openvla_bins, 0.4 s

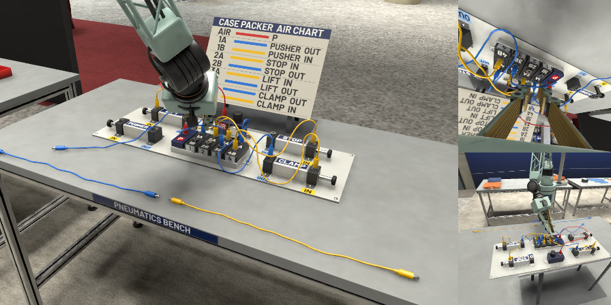R -82 -87 1064, 3 27 96, -100 -6 5, 21. Camera 567, 3 -87 -49

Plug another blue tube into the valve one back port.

128 125 121 128 128 128 31
